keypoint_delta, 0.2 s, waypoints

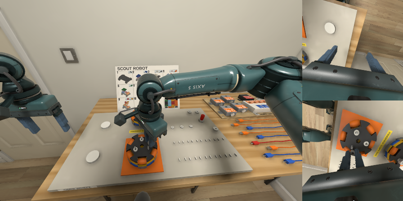R -5 318 230, 0 100 0, -57 0 82, 15. L -347 267 243, 0 100 0, -100 0 -8, 90. Base. Head -4 32. Camera 425, 0 53 85, 100 0 0

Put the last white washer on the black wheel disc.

R496505497497500506504500495 B500500500 E501501
